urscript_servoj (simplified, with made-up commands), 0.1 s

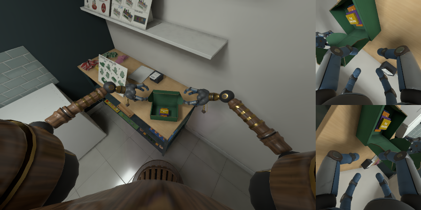R joints 77 55 -99 107 87 -48 -37, 684 -196 173, 39 71 -59, 36 47 81, 80, tips 0 -50 179, 53 2 180, 0 49 179, -50 0 179. L joints 73 60 -101 106 92 -42 -38, 692 173 173, 36 -73 -58, -33 48 -81, 80, tips 0 50 179, 53 -2 180, 0 -50 179, -50 0 179. Torso joints 508. Base. Head 5 55. Camera 109 6 861, 57 5 -82, 9 -100 0
right: servoj([1.3443, 0.9598, -1.7198, 1.8668, 1.5223, -0.8316, -0.6494])
right: rq_move(151)
right: set_thumb([0.000, -0.050, 0.179])
right: set_index([0.053, 0.002, 0.180])
right: set_middle([0.000, 0.049, 0.179])
right: set_ring([-0.050, 0.000, 0.179])
left: servoj([1.2695, 1.0436, -1.7676, 1.8413, 1.6002, -0.7366, -0.6679])
left: rq_move(151)
left: set_thumb([0.000, 0.050, 0.179])
left: set_index([0.053, -0.002, 0.180])
left: set_middle([0.000, -0.050, 0.179])
left: set_ring([-0.050, 0.000, 0.179])
set_torso([0.508])
set_base([0.000, 0.000, 0.0000])
set_head([0.0856, 0.9592])

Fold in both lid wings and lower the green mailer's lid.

right: servoj([1.3968, 0.9423, -1.7742, 1.9624, 1.3489, -0.7780, -0.4445])
right: set_index([0.054, 0.003, 0.180])
right: set_ring([-0.049, 0.000, 0.179])
left: servoj([1.3104, 1.0490, -1.8281, 1.9409, 1.4032, -0.6561, -0.4264])
left: set_index([0.053, -0.003, 0.180])
left: set_middle([0.000, -0.049, 0.179])
set_base([0.000, 0.000, 0.0003])
